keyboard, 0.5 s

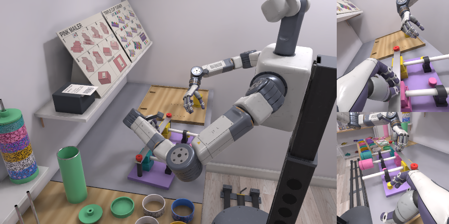R 164 733 1305, 37 74 -57, -81 -5 -59, 70, tips 15 4 124, 24 89 125, 6 90 126, -10 40 66, -21 40 59. L -48 737 1074, 34 93 17, -1 18 -98, 3, tips 16 -38 125, 24 -56 126, 6 -56 126, -10 -41 66, -21 -39 59. Base. Camera 861, 1 50 87, 100 -1 0

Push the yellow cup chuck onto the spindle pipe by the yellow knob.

R> d18 f10 w144 k4 e17 l3 L> z15
